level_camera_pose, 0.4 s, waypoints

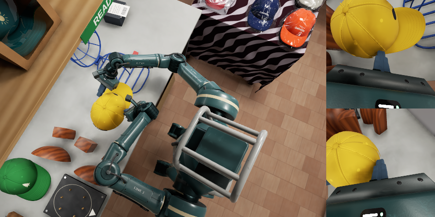R -316 989 310, -51 65 -57, -79 -8 61, 0. L -178 1006 225, -61 77 17, 65 37 66, 0. Base. Camera 1108, 1 97 23, 100 -1 0
R421747328449565443421492561000 L456751306439577517565537566000 B500500500

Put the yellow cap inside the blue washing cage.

R428741346435564460443492582000 L454745315447577535582537543000 B499499500
